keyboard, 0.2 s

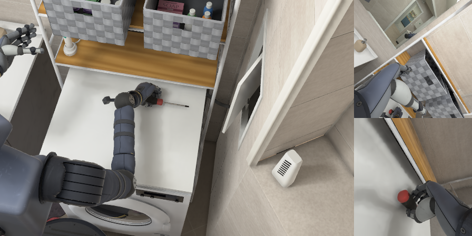R -29 1418 876, 43 90 6, 19 -15 97, 26, tips 14 26 124, 22 68 125, 4 67 125, -12 63 122, -28 65 109. L -359 933 771, 91 3 42, 42 -20 -89, 96, tips 15 12 123, 21 -106 124, 4 -106 125, -13 -107 122, -28 -104 102. Camera 1442, 5 87 49, 100 -6 0

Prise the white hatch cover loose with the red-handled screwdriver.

R> d1 x15 middle 0 0 -1 L> d1
